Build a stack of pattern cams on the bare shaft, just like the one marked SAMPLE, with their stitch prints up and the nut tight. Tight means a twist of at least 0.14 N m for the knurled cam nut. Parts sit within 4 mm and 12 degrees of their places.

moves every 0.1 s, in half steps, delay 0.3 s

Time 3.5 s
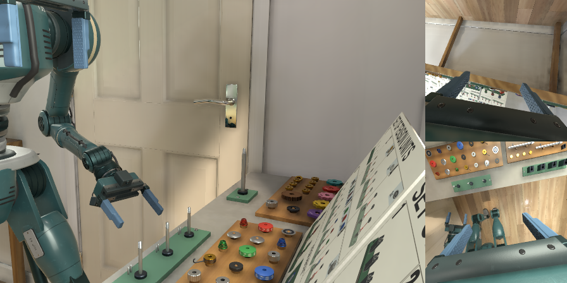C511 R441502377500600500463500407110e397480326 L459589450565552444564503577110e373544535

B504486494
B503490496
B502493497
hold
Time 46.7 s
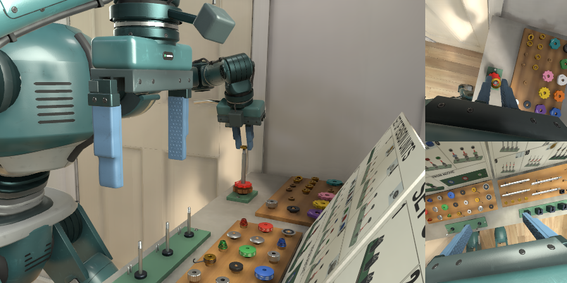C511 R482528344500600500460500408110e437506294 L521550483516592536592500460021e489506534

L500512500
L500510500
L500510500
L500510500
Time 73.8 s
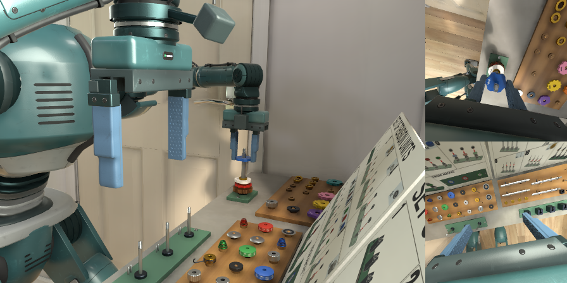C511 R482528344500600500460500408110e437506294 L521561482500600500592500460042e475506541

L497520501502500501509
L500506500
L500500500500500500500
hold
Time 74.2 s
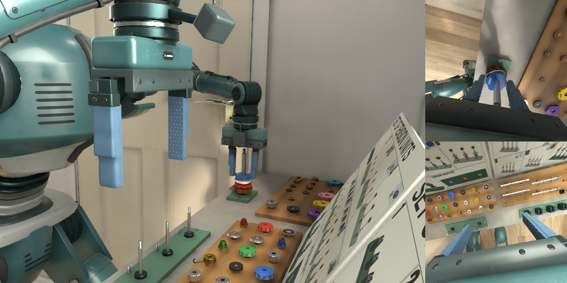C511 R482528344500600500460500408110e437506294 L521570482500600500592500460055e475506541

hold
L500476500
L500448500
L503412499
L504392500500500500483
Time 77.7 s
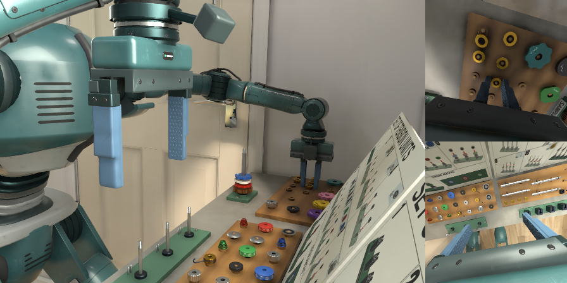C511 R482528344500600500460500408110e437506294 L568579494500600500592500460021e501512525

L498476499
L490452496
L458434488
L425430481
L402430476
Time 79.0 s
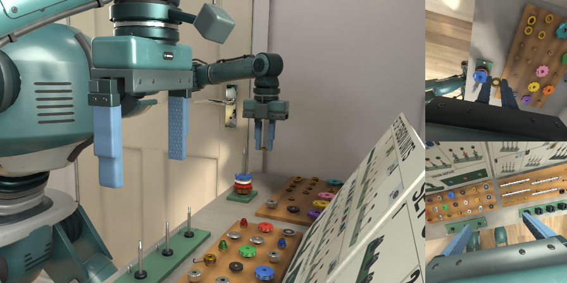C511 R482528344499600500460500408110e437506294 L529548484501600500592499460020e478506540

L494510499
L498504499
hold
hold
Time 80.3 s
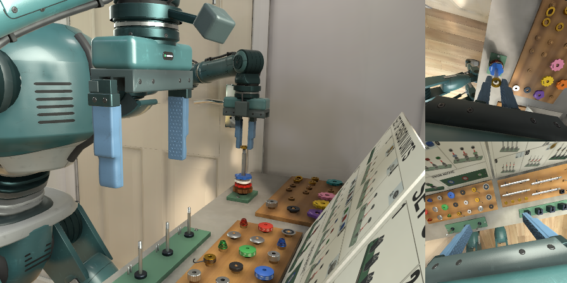C511 R482528344500600500460500408110e437506294 L521550482500600500592500460020e475506541

L500510500
L500510500
L500510500
L500512500
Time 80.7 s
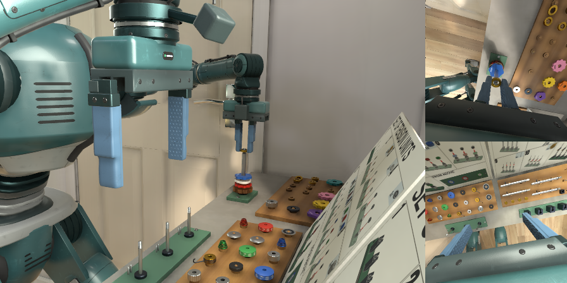C511 R482528344500600500460500408110e437506294 L521553482500600500592500460020e475506541

hold
L500504500
hold
hold
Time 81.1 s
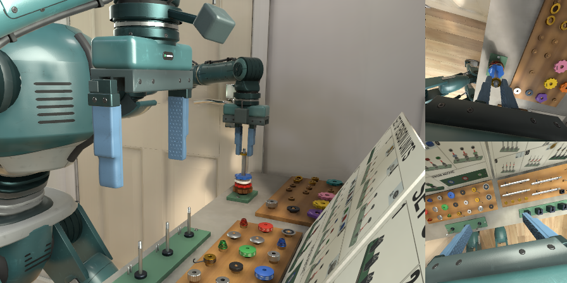C511 R482528344500600500460500408110e437506294 L521555482500600500592500460020e475506541

hold
L500512500
L500526500
L500544500
L500554500
L498548499
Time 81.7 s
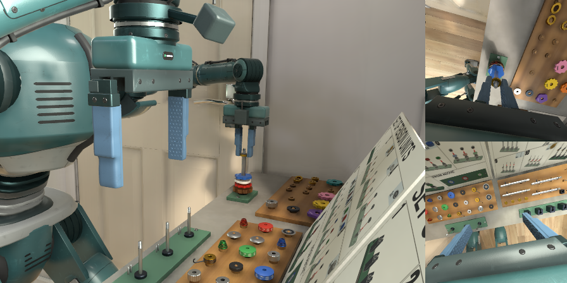C511 R482528344500600500460500408110e437506294 L521558482500600500592500460020e475506541

L498534499500500500514
L500516500500500500509
hold
hold
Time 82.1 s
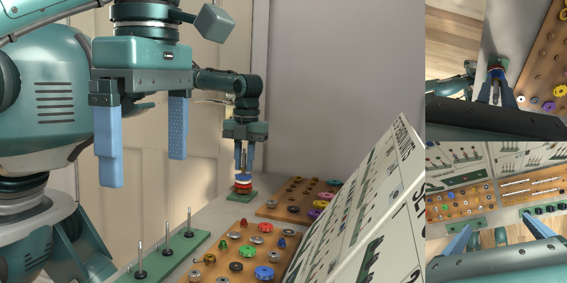C511 R482528344500600500460500408110e437506294 L521566482500600500592500460020e475506541

L500500500
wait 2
L500476500
L500446500e496504502
L500410500e502504501
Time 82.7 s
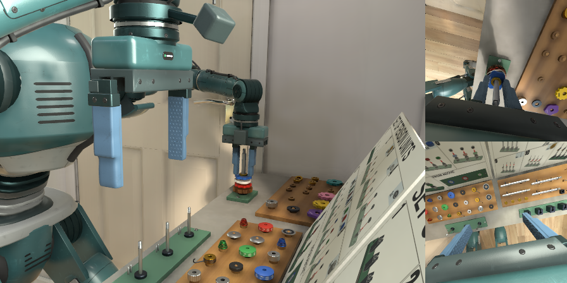C511 R482528344500600500460500408110e437506294 L521568482500600500592500460029e475506541

L504390498500500500527e511502497
L522408488500494500500
L543446477500486500500
L570498464502476501500
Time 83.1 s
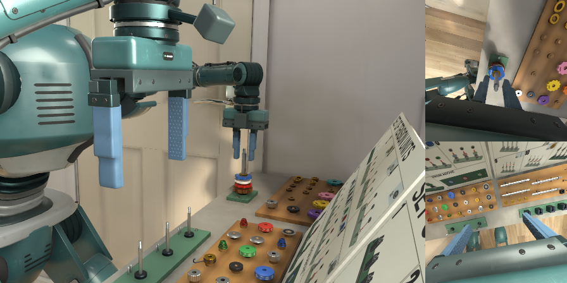C511 R482528344500600500460500408110e437506294 L521551482500600500592500460033e476506541

L594538453502470501500
L603560445500466500500
L606564444501464498500e582510438
L606564444501462498500e579508431
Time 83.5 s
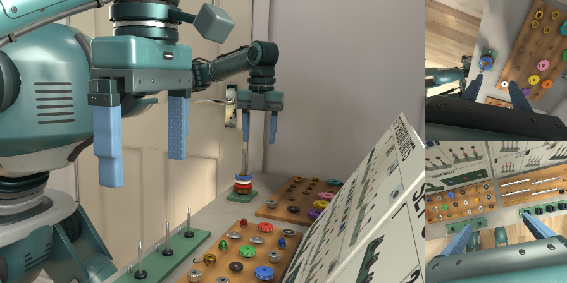C511 R482528344500600500460500408110e437506294 L537549473499600500597501478056e490506534

L606566444499464497500
L594570453499468497500
L573572463501476498500
L543554477501486498500
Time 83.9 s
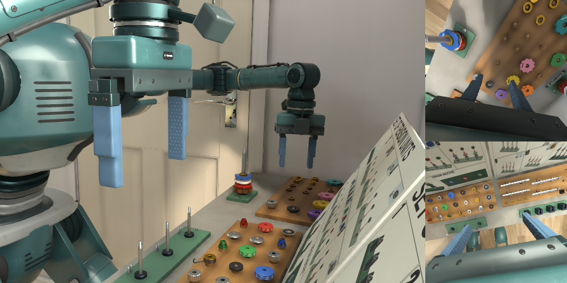C511 R482528344500600500460500408110e437506294 L559563462499600500600501504056e507509519

L517534492499494497500
L504516500
L502508501
hold
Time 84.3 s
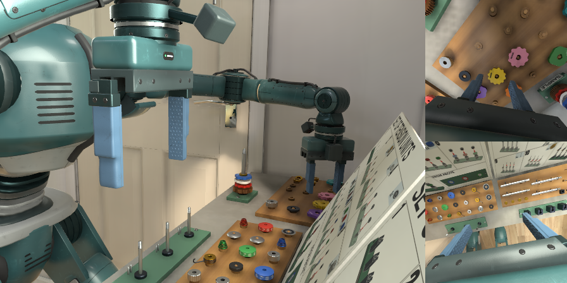C511 R482528344500600500460500408110e437506294 L567572458499600500599501513056e513513510

hold
hold
L500512500
L500526500
L498532499500502500500
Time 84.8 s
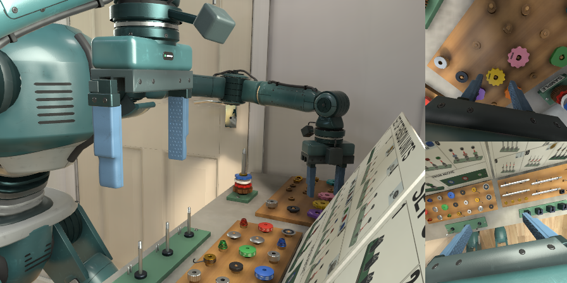C511 R482528344500600500460500408110e437506294 L567573458500600500599500513056e513513510

L500528500
L500518500
hold
hold
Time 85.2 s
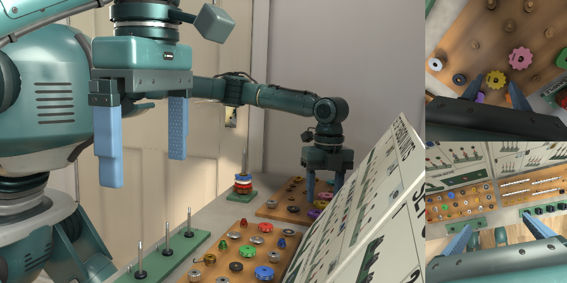C511 R482528344500600500460500408110e437506294 L567578458500600500599500512056e513515510

L500500500500500500474
L500500500
hold
hold
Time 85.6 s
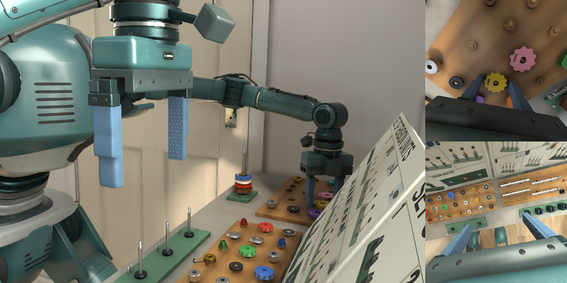C511 R482528344500600500460500408110e437506294 L567580458500600500599500512051e513516510

hold
hold
L500480500
L493458503500502500500
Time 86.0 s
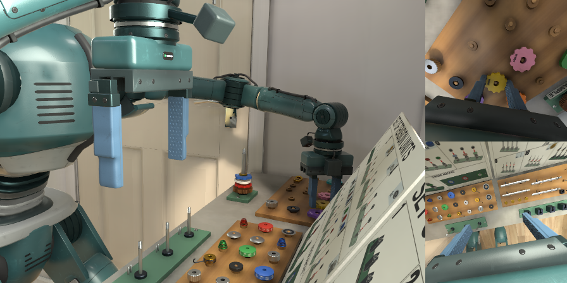C511 R482528344500600500460500408110e437506294 L567580458500600500599500512042e513516510

L469440516500510500500
L443434530500520500500
L424432542500526500500
L412434546501528503500
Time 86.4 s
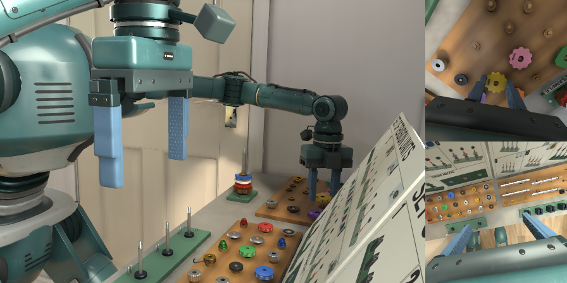C511 R482528344499600500460500408110e437506294 L564572459500600500600500509042e512513513

L408436549501530503500
L407438550499532502500
L407438550499532502500
L408438549501530503500
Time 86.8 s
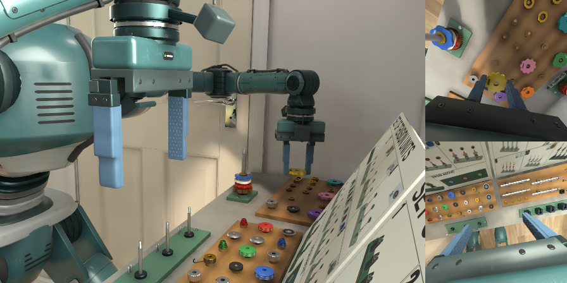C511 R482528344499600500460500408110e437506294 L547558468501600500599499489042e500509527

L415446546501528503500
L426464539501524503500
L448498526499518502500
L472528515499510502500
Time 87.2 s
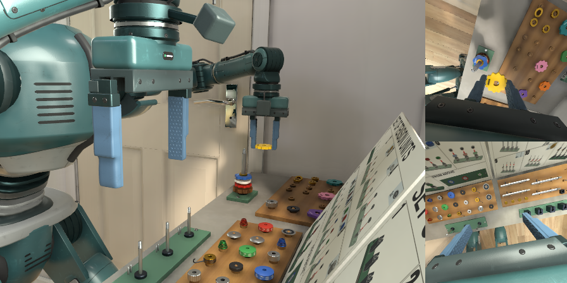C511 R482528344499600500460500408110e437506294 L528546478501600500595499468042e484506537

L489532507
L496516502
hold
hold
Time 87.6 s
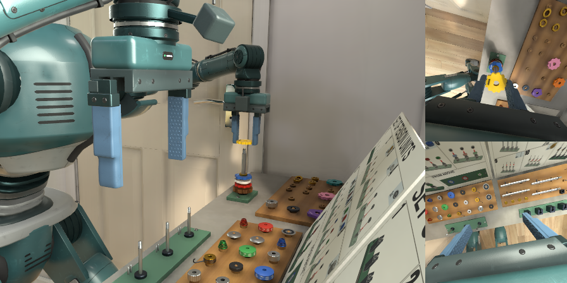C511 R482528344499600500460500408110e437506294 L521548482500600500592500460042e476506541

hold
L500502500
L501504498500502500500
L501506498
L500508500
L500510500
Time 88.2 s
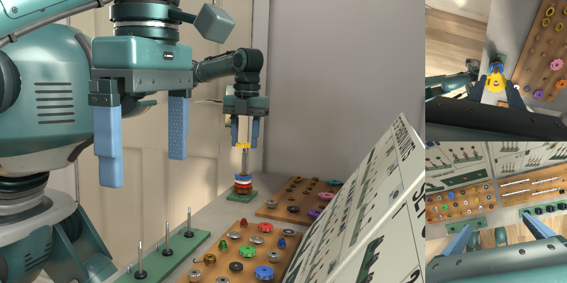C511 R482528344500600500460500408110e437506294 L521549482500600500591500460042e475506541

L500510500
L500510500
L500512500
L500512500
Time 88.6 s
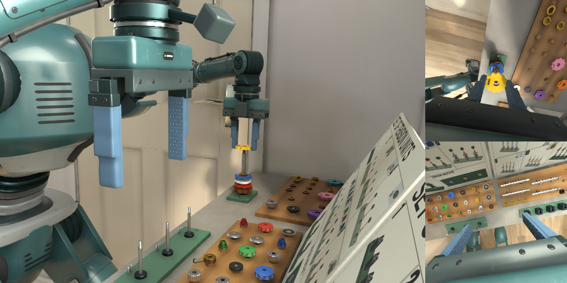C511 R482528344500600500460500408110e437506294 L521551482500600500591500459042e475506541

L500510500
L500510500
L500510500
L500508500
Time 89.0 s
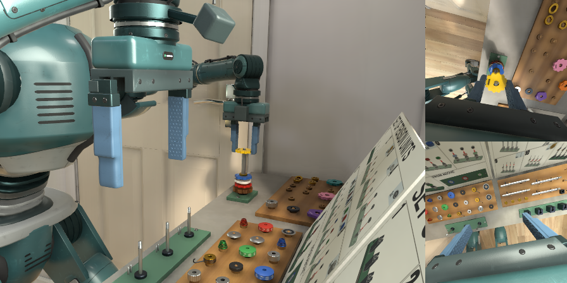C511 R482528344500600500460500408110e437506294 L521553482500600500591500459042e475505541

hold
hold
hold
L500510500
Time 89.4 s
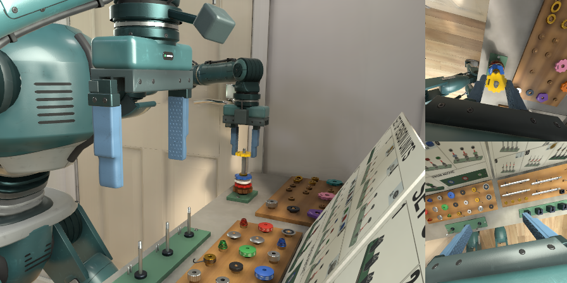C511 R482528344500600500460500408110e437506294 L521555482500600500591500459042e475505541

L500524500
L498542499
L498552499e502506501
L500546500e502506501
L500530500500500500514e502504501
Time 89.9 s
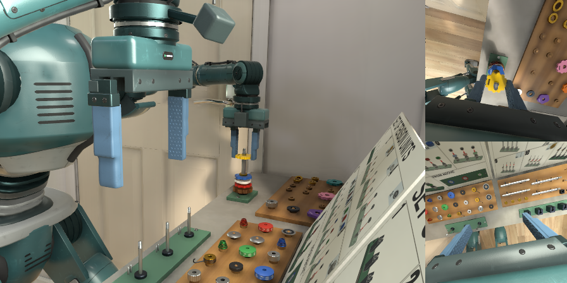C511 R482528344500600500460500408110e437506294 L521559482500600500591500459042e475505541

L500514500501500498509
hold
hold
hold
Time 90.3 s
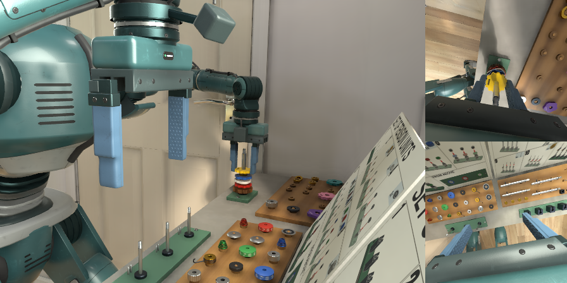C511 R482528344500600500460500408110e437506294 L521567482500600500591500459050e475506541

hold
L500478500
L500452500
L500420500
L503402502500500500483
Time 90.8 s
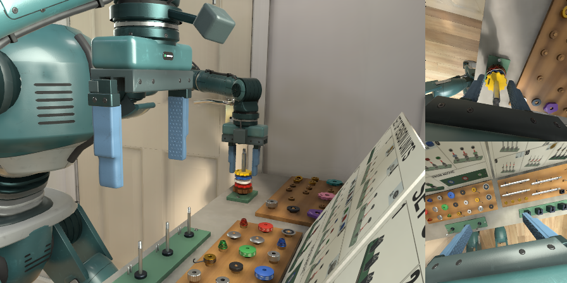C511 R482528344499600500460500408110e437506294 L521564482501600500591500459051e475506541

L515418510503500499500
L533456519506500499500
L560502536512500496500
L586536552519500493500
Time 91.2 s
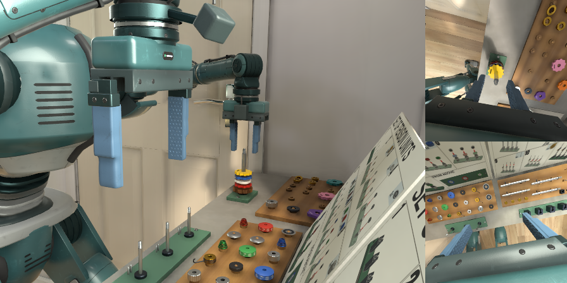C511 R482528344500600500460500408110e437506294 L522548483501600501591499459038e476506541

L598552562520500491500
L602556564521500489500
L602556564522500488500
L600558563522500491500
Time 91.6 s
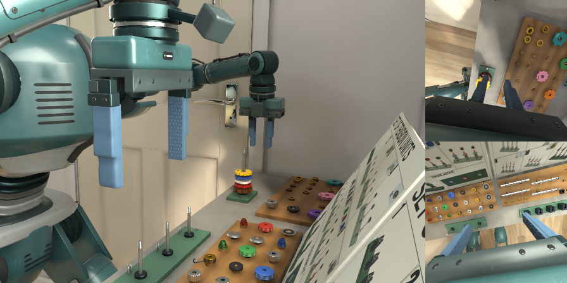C511 R482528344500600500460500408110e437506294 L540554494506599513591500459034e482506539

L590562556520500491500e541508476
L571566545515500491500e533506481
L540550527
L514532511
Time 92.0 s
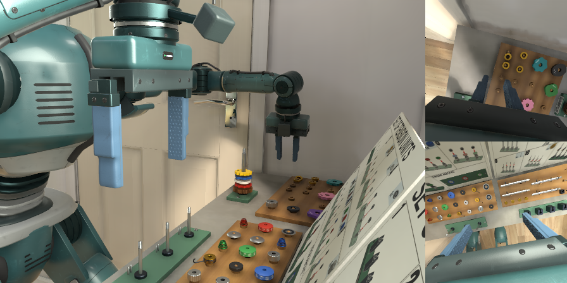C511 R482528344500600500460500408110e437506294 L558565505510596526592501460034e490509534

L503516502501500498500
hold
L500502500
hold
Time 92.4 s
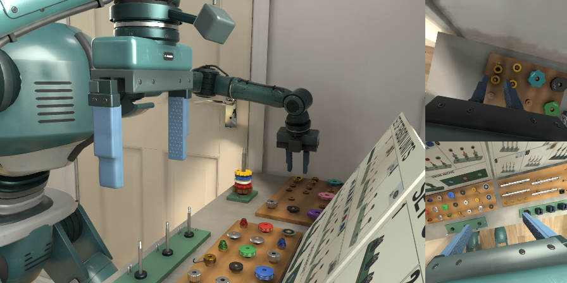C511 R482528344500600500460500408110e437506294 L563572509513595529592500460034e493510532

hold
hold
L500512500
L500526500
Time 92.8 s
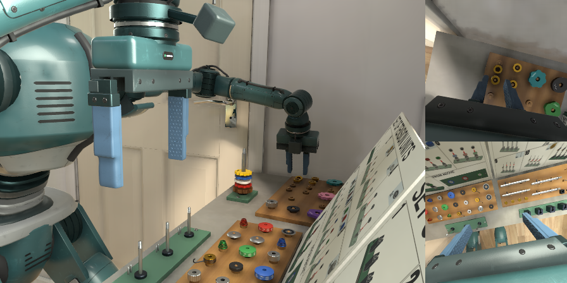C511 R482528344500600500460500408110e437506294 L563573509513595529592500460034e493510532

L499532502
L499528502
L500518500
hold
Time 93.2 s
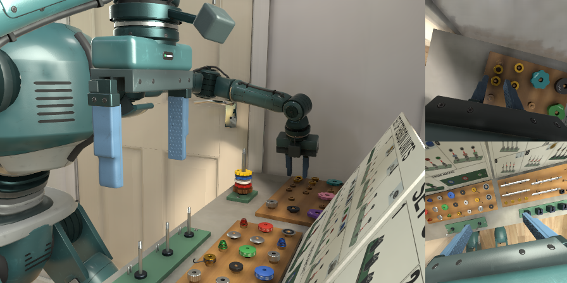C511 R482528344500600500460500408110e437506294 L563577509513595530592500460034e493510532

hold
L500500500500500500475
hold
hold
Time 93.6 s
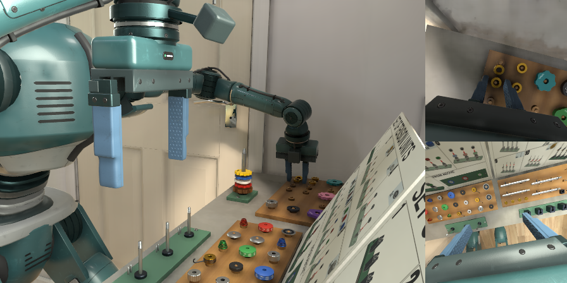C511 R482528344500600500460500408110e437506294 L563579509513595530592500460034e493511531

hold
hold
hold
L497476498
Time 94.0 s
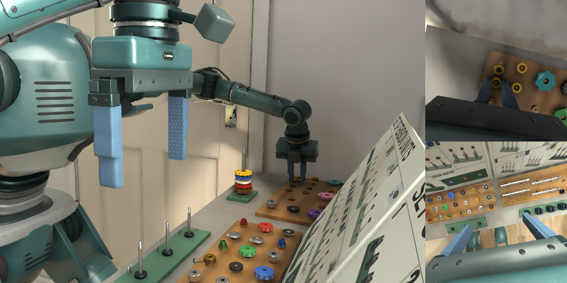C511 R482528344500600500460500408110e437506294 L563579509513595530592500460021e493511531

L490452494
L463434477
L434430458
L412430445
L403432439
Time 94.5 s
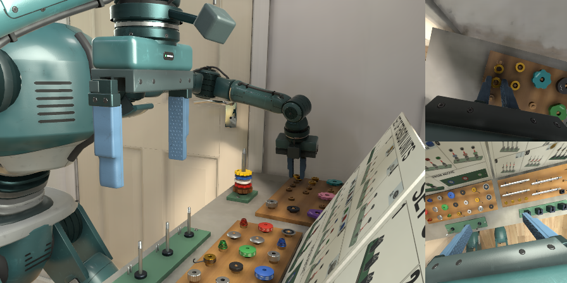C511 R482528344499600500460500408110e437506294 L561573508513595529592500460021e491509533

L400434437
L402436438501500503500
L405438440
L414446446
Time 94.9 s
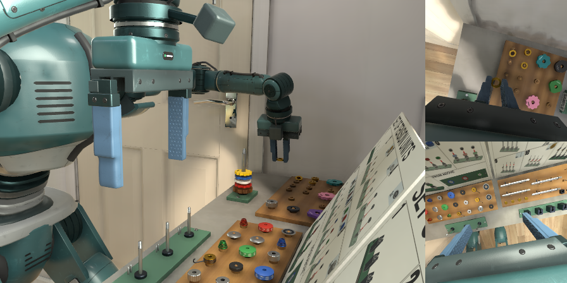C511 R482528344499600500460500408110e437506294 L543558496514594530591499460021e485507537

L436476460
L463506477
L483516489
L495512497
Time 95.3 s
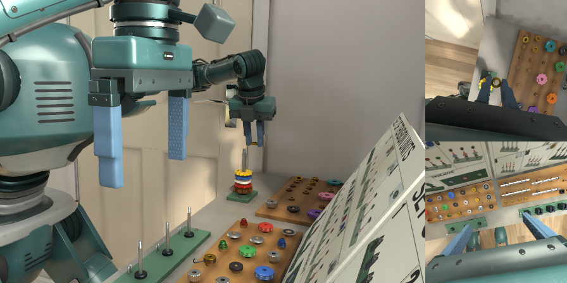C511 R482528344499600500460500408110e437506294 L524546484514594530591499459021e487506536

hold
hold
hold
L500500500
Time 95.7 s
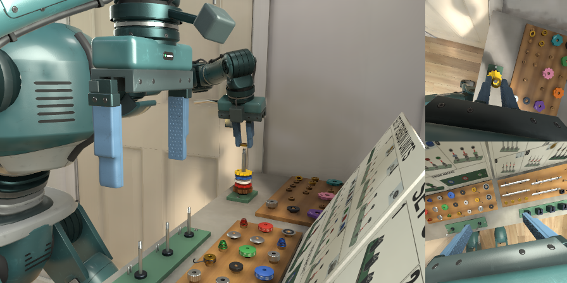C511 R482528344500600500460500408110e437506294 L521549482513595530591500460021e487506536

L500502500
L500506500
L500508500
L500510500
L500512500
L500512500
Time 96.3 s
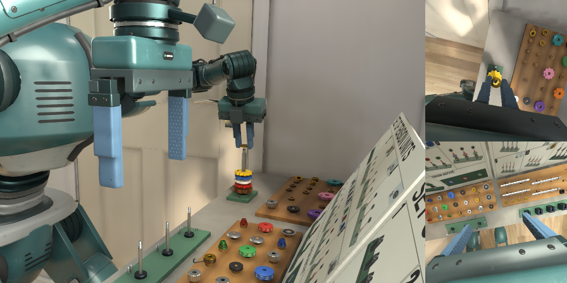C511 R482528344500600500460500408110e437506294 L521549482513595530591500460021e487506536

L500510500
L500510500
L500510500
L500510500
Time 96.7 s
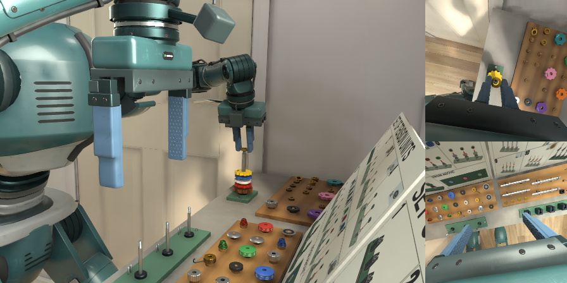C511 R482528344500600500460500408110e437506294 L521552482513595530591500460021e487507536

L500510500
L500508500
hold
hold
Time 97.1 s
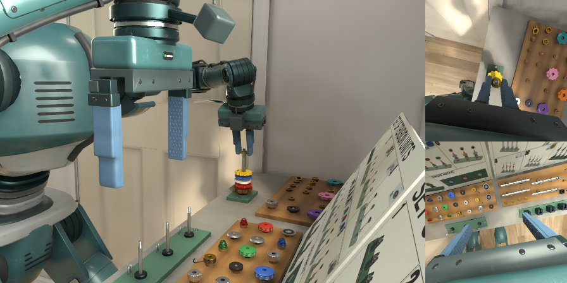C511 R482528344500600500460500408110e437506294 L521554482513595530591500460021e487507536

hold
L500518500
L498536499
L498546499
